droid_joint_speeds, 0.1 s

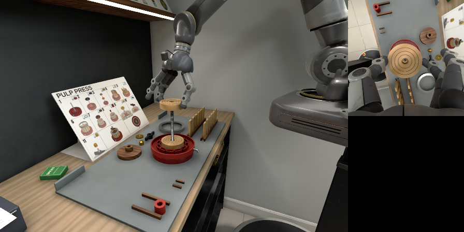R joints -24 16 8 116 11 50 -8, 442 336 234, -5 34 -94, 99 17 0, 84, tips 0 -57 176, 30 95 176, 0 50 178, -30 95 176. Torso joints 798. Base. Camera -89 778 429, 71 -61 -35, -65 -76 -2

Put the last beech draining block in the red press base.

[0.01, 0.09, 0.01, 0.05, 0.08, -0.15, -0.03, 0.55, 0.000, 0.000, 0.000, 0.000, 0.000, 0.000, 0.000, 0.000, 0.000, 0.000, 0.000, 0.000, 0.000, 0.000, 0.000, 0.00]
